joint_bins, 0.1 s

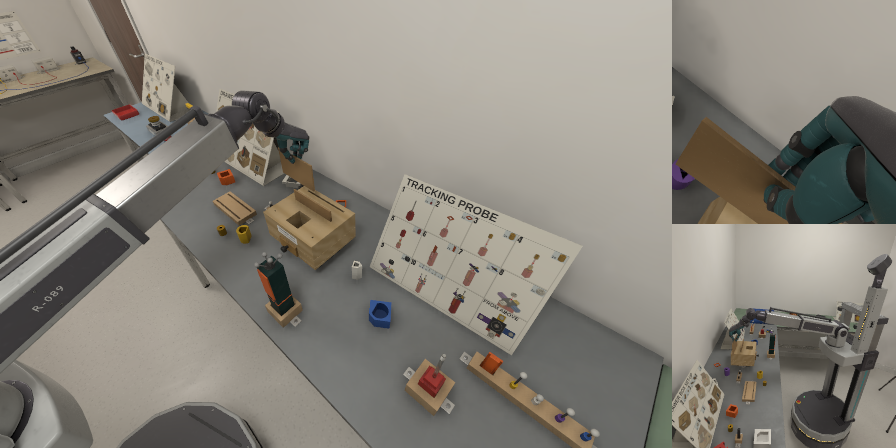R joints 9 100 245 -7 -64 12, 865 -130 263, -1 1 -100, 94 -33 -1, 1, tips 15 39 122, 23 56 121, 6 55 123, -8 29 66, -17 31 58. Torso joints 664. Base. Camera 202 -598 756, 63 33 -70, 41 -91 -6

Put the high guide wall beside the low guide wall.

134 127 128 132 130 121 0 128 128 128 128 128 128 128 128 128 128 128 128 128 128 128 128 128 128 128
